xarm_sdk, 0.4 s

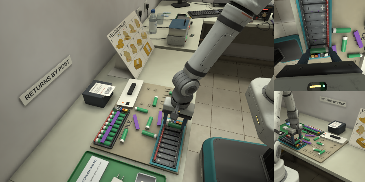R 499 185 808, 8 -1 -100, 99 -11 8, 64. Base. Camera 515 664 1408, 20 -72 -66, -97 -23 -5
arm.set_servo_cartesian([498.7, 184.6, 807.8, 175.2, 0.1, 83.6])
arm.set_gripper_position(493)
base.move(0.0, 0.0, 0.0)

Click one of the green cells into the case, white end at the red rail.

arm.set_servo_cartesian([498.3, 185.3, 797.4, 178.5, -0.3, 83.6])
arm.set_gripper_position(428)
